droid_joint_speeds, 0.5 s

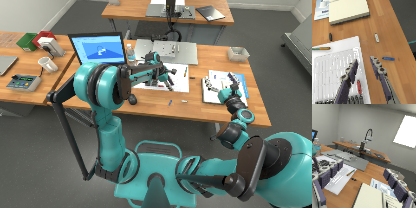R joints 34 2 150 84 48 90, 507 -275 1007, 97 24 -7, 24 -97 6, 116. L joints -11 28 131 29 84 99, 540 -47 833, 1 -49 -87, -100 0 -2, 39. Torso joints 11. Camera 38 6 1499, 47 5 -88, 11 -99 0

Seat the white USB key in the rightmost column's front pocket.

[0.00, 0.00, 0.00, 0.00, 0.00, 0.00, 0.00, -0.18, 0.01, 0.33, 0.24, -0.14, 0.12, 0.63, 0.000]
